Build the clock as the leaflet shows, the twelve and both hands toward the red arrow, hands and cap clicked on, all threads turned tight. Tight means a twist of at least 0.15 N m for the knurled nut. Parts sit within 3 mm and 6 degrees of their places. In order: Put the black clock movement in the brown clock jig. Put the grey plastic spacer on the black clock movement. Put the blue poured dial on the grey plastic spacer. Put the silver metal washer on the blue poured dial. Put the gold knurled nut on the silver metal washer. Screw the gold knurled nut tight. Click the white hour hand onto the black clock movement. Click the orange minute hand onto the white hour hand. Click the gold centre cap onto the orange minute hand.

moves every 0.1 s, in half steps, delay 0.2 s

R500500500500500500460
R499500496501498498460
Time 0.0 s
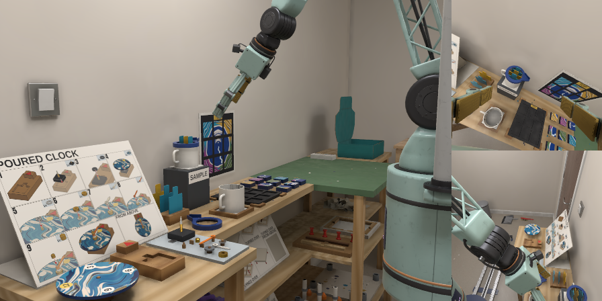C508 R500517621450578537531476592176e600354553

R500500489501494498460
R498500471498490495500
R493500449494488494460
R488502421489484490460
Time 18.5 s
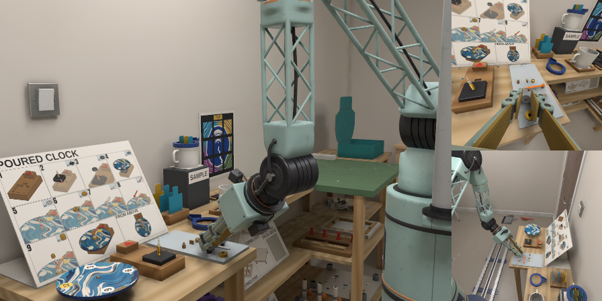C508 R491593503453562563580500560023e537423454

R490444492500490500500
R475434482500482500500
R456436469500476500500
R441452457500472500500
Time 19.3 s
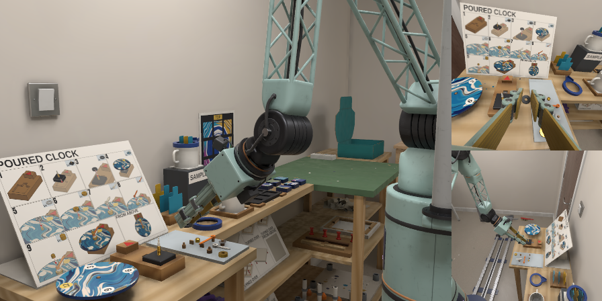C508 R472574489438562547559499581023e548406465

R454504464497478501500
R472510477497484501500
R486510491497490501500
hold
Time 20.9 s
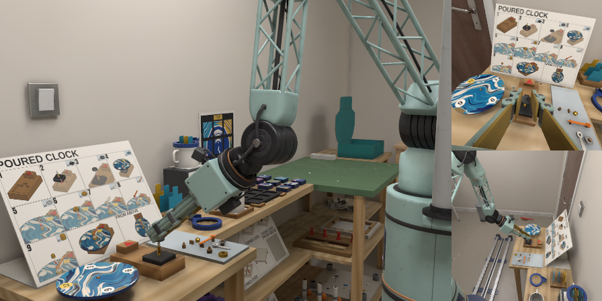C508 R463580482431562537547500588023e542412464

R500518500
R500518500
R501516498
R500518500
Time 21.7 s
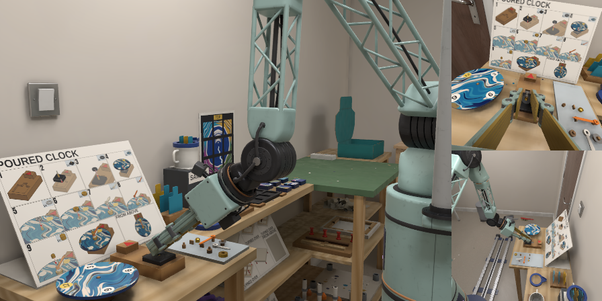C508 R463588482431562537547500588023e537419461

hold
hold
R500500500500500500515
hold
hold
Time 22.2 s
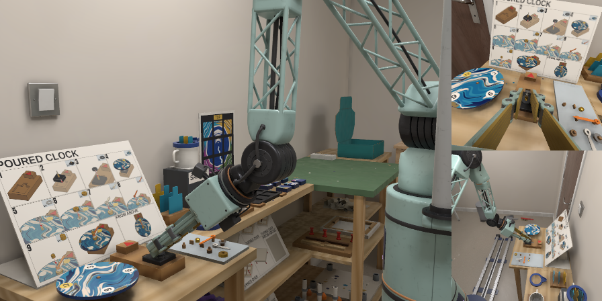C508 R463588482431562537547500588023e537419461

hold
hold
hold
R500488500
R498472499
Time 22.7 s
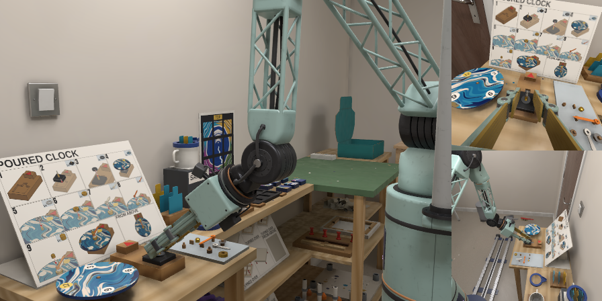C508 R463588482431562537547500588038e537419461

R494446494499498502500
R484432486499494502540
R464442464501484504540
R442468443501476509540
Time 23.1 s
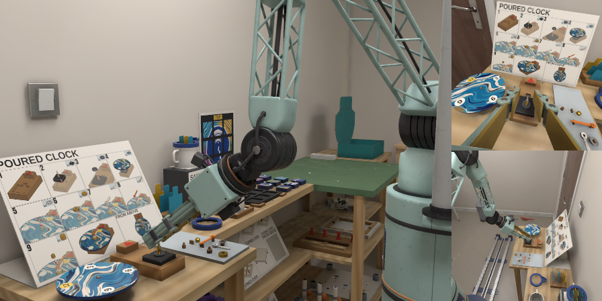C508 R461576479429562534544501590038e543411465

R426496428501472509540
R421512425501470509540
R421526424500468511540
R427536427499468508540
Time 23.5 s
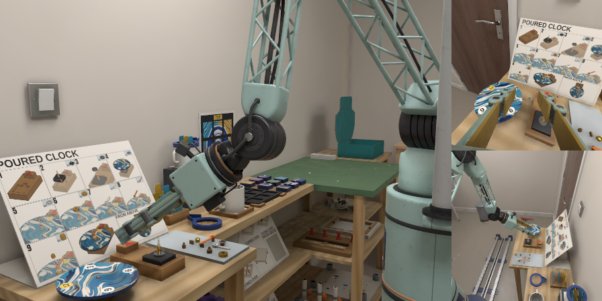C508 R445576464421557521526501597086e541412465

R443546441500472506540
R457552459501476504540
R477542477499482502540
R491528490498488499540
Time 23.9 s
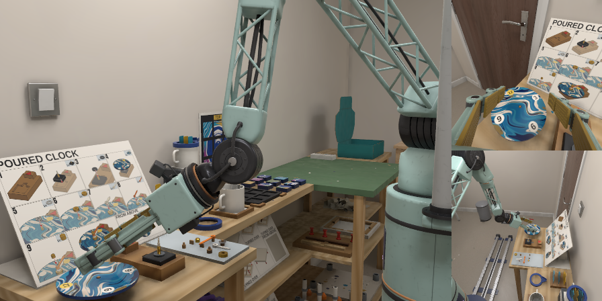C508 R434585453417555508510499600143e531424462

hold
hold
hold
R500504500500498500500
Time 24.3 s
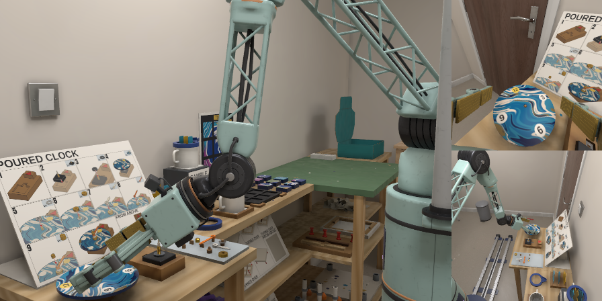C508 R433587452417555505506500600176e528426462

R500508500
R500514500
R500518500499500502500
R498522499
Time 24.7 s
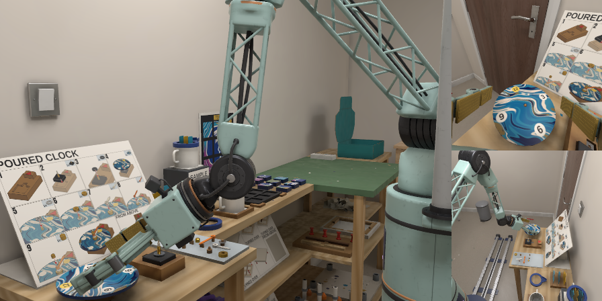C508 R433589452417555504505500600176e527427462

R500520500
R500516500
R500510500
hold
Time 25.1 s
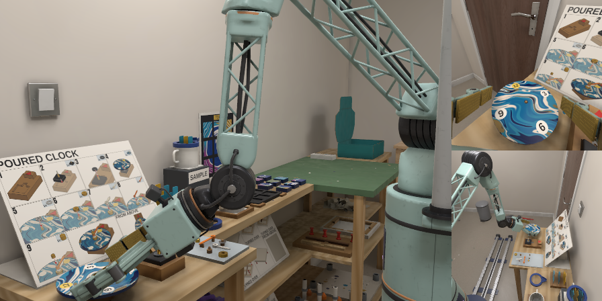C508 R433593452416554504505500600176e525431461

hold
R502500501500500500472
hold
R500500500
hold
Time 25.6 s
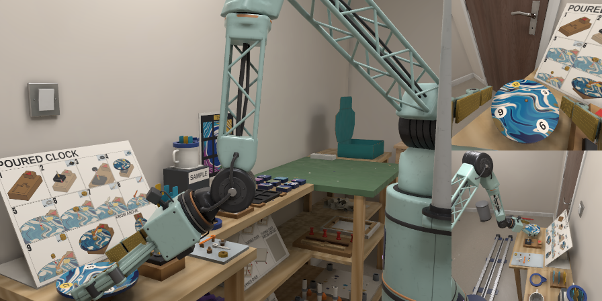C508 R433594452416554504505500600172e525432460

hold
hold
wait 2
R500492500
R500482500500502500500
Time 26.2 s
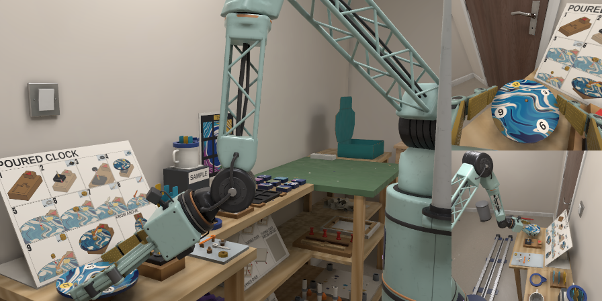C508 R433594452416554504505500600156e524432460

R502464505500512500500
R507452511500522500500
R517448519501534498500
R526454529501542498500
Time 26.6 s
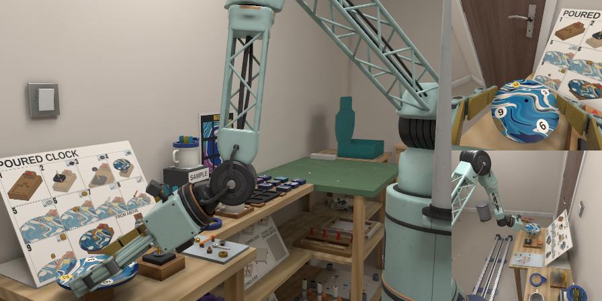C508 R434587453417554510512501599156e529427460

R535464538503546499500
R541474545504548501500
R544484550504550501500
R545490552504550499500
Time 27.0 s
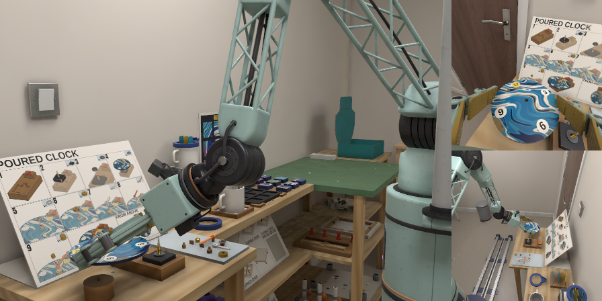C508 R442579463425555537546502589156e537421456

R545496552503548499500
R547500553503548499500
R547500553503548499500
R545502551503548499500
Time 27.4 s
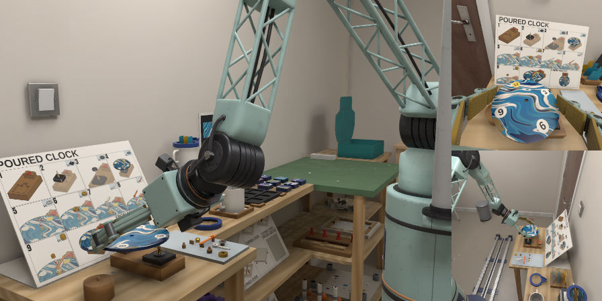C508 R450578473440555558570501572156e538423452

R543506545503546499500
R535512538503540499500
R523516525503530499500
R512514515501518498500
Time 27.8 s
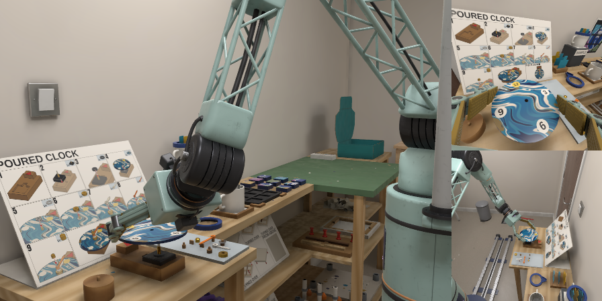C508 R459579483461555574589501546156e535427452

R504508506500508500500
hold
hold
hold
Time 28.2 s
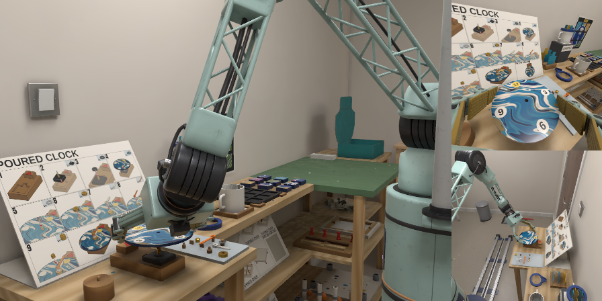C508 R460581484467555577592500539156e532430451

R500502500
R500506500
R498512499
R498516499
R500516500
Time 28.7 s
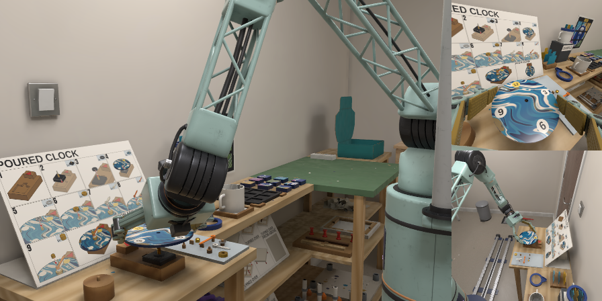C508 R460582484467555577592500539156e532431451

R500516500
R501518498
R501520498
R500518500
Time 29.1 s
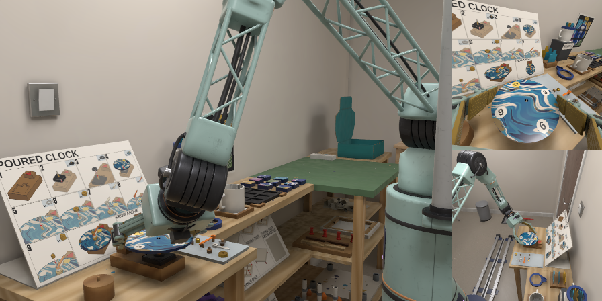C508 R460585484467555577592500539156e530434450

R500516500
R500516500
R500516500
R500514500
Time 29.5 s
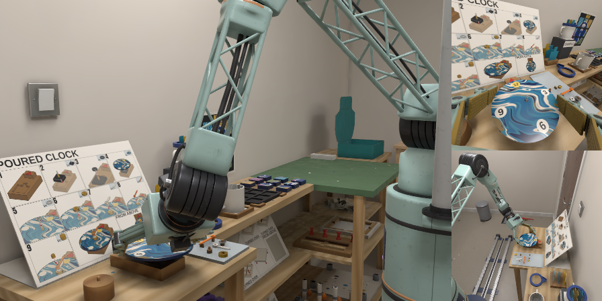C508 R460590484467555577592500539156e529436448

R500510500
hold
hold
R500500500500500500520
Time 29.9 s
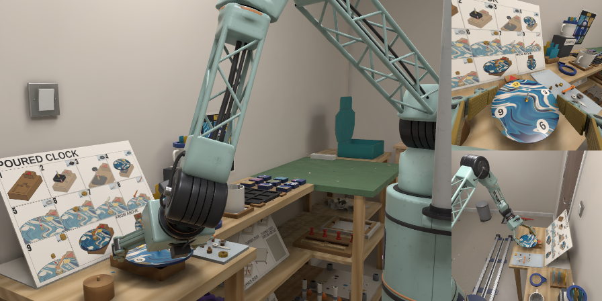C508 R460592484467555577592500539156e528438448

hold
hold
hold
hold
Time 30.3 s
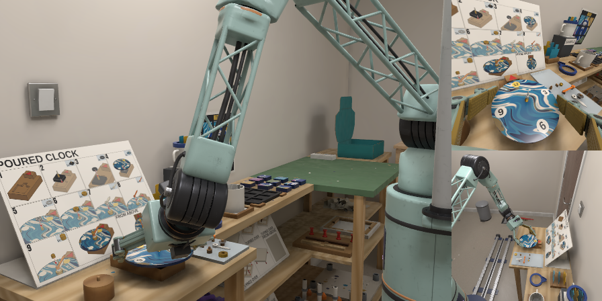C508 R460592484467555577592500539165e528438448

hold
hold
hold
R502488501
R502476501499502502460
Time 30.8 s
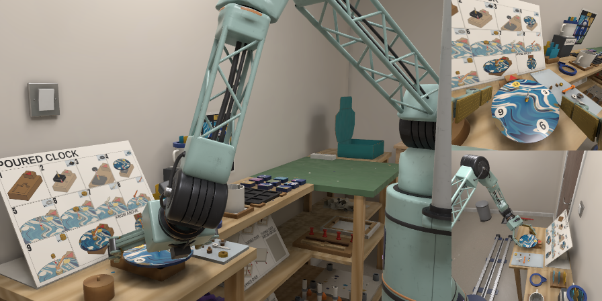C508 R460592484467555577592500539176e528438448

R505462504492514504460
R508460507483528506460
R512464513476542508460
R519478518471552511460
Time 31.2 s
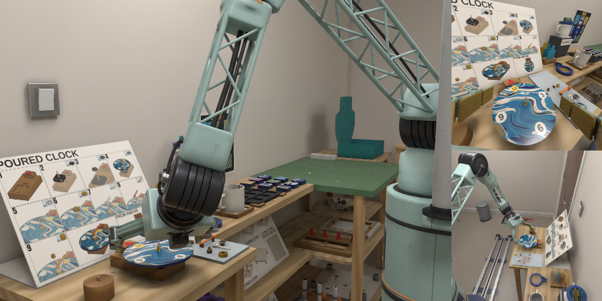C508 R461585485473558577595505529159e530432452

R522488523469558510460
R527492525468560507460
R525494524468560505460
R525498524469560504460
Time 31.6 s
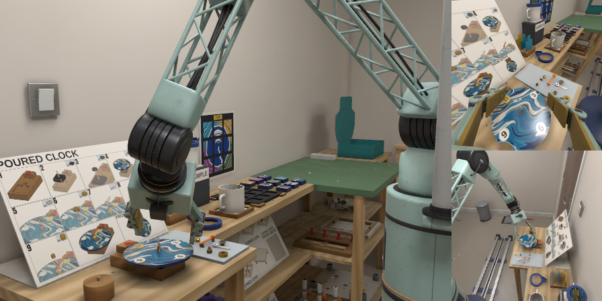C508 R466581489497573568598515488101e529424466

R525498524471560502460
R525498524471562502460
R526500522471562502472
R525500524472562501500
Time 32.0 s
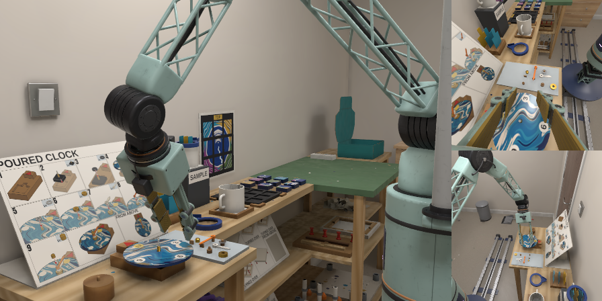C508 R472581494520585548582512445044e526418482

R526500522473564499500
R525500524474564497500
R525498524474564495500
R523498523474564495500
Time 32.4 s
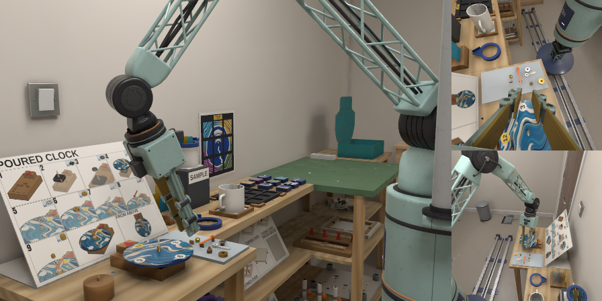C508 R477581499534592519549500413030e524414501

R522498521475564493500
R524498522477564492500
R523500523478564490500
R523500523478564490500
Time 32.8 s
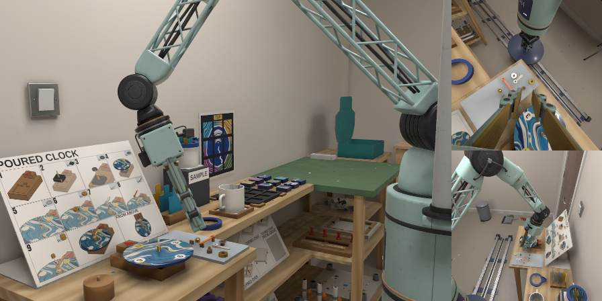C508 R482580503539591488505484401030e523411519

R522502523479564488500
R524500522479564486500
R523502523482564485500
R523502523482562485500
